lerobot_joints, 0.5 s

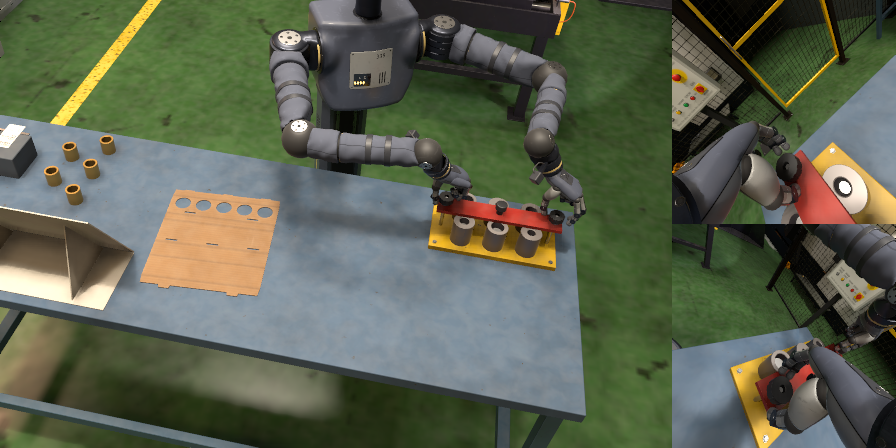R joints 84 11 -83 78 104 -64 -36, 508 106 120, 0 -1 -100, -15 99 -1, 51, tips 15 14 124, 24 80 125, 6 80 125, -10 40 66, -21 39 59. L joints 85 49 -84 86 49 -91 89, 636 366 123, 1 -1 -100, -61 -79 0, 50, tips 15 -14 124, 24 -80 125, 7 -79 125, -10 -40 66, -21 -39 60. Torso joints 686. Base. Camera 1678 -592 1371, -66 22 -72, 27 96 5
{"right_j1.pos": 83.7, "right_j2.pos": 11.2, "right_j3.pos": -82.7, "right_j4.pos": 78.2, "right_j5.pos": 103.5, "right_j6.pos": -64.0, "right_j7.pos": -36.2, "right_grip.pos": 53, "right_thumb_x.pos": 15.0, "right_thumb_y.pos": 13.9, "right_thumb_z.pos": 124.3, "right_index_x.pos": 23.9, "right_index_y.pos": 79.6, "right_index_z.pos": 125.4, "right_middle_x.pos": 6.2, "right_middle_y.pos": 79.7, "right_middle_z.pos": 125.3, "right_ring_x.pos": -10.3, "right_ring_y.pos": 40.2, "right_ring_z.pos": 65.8, "right_little_x.pos": -21.5, "right_little_y.pos": 39.2, "right_little_z.pos": 59.1, "left_j1.pos": 84.6, "left_j2.pos": 49.4, "left_j3.pos": -83.6, "left_j4.pos": 86.4, "left_j5.pos": 49.4, "left_j6.pos": -90.8, "left_j7.pos": 88.6, "left_grip.pos": 52, "left_thumb_x.pos": 14.7, "left_thumb_y.pos": -14.0, "left_thumb_z.pos": 124.3, "left_index_x.pos": 24.2, "left_index_y.pos": -79.5, "left_index_z.pos": 125.5, "left_middle_x.pos": 6.7, "left_middle_y.pos": -79.3, "left_middle_z.pos": 124.9, "left_ring_x.pos": -10.0, "left_ring_y.pos": -40.3, "left_ring_z.pos": 65.8, "left_little_x.pos": -21.4, "left_little_y.pos": -38.9, "left_little_z.pos": 59.7, "t1.pos": 686.5, "forward.pos": 0.0, "left.pos": 0.0, "turn_left.pos": 0.0}

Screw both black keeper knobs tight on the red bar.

{"right_j1.pos": 82.5, "right_j2.pos": 1.8, "right_j3.pos": -78.3, "right_j4.pos": 60.3, "right_j5.pos": 112.4, "right_j6.pos": -83.5, "right_j7.pos": -70.4, "right_grip.pos": 53, "right_thumb_x.pos": 14.8, "right_thumb_y.pos": 13.4, "right_thumb_z.pos": 124.3, "right_index_x.pos": 24.3, "right_index_y.pos": 79.5, "right_index_z.pos": 125.4, "right_middle_x.pos": 6.2, "right_middle_y.pos": 80.6, "right_middle_z.pos": 125.3, "right_ring_x.pos": -10.3, "right_ring_y.pos": 40.5, "right_ring_z.pos": 65.5, "right_little_x.pos": -21.3, "right_little_y.pos": 38.7, "right_little_z.pos": 59.4, "left_j1.pos": 84.0, "left_j2.pos": 39.5, "left_j3.pos": -81.4, "left_j4.pos": 73.7, "left_j5.pos": 49.4, "left_j6.pos": -107.4, "left_j7.pos": 108.7, "left_grip.pos": 52, "left_thumb_x.pos": 14.6, "left_thumb_y.pos": -14.2, "left_thumb_z.pos": 124.3, "left_index_x.pos": 24.2, "left_index_y.pos": -79.3, "left_index_z.pos": 125.5, "left_middle_x.pos": 6.7, "left_middle_y.pos": -79.1, "left_middle_z.pos": 124.9, "left_ring_x.pos": -10.0, "left_ring_y.pos": -40.3, "left_ring_z.pos": 65.7, "left_little_x.pos": -20.7, "left_little_y.pos": -39.0, "left_little_z.pos": 59.7, "t1.pos": 686.5, "forward.pos": 0.1, "left.pos": 0.0, "turn_left.pos": 0.0}
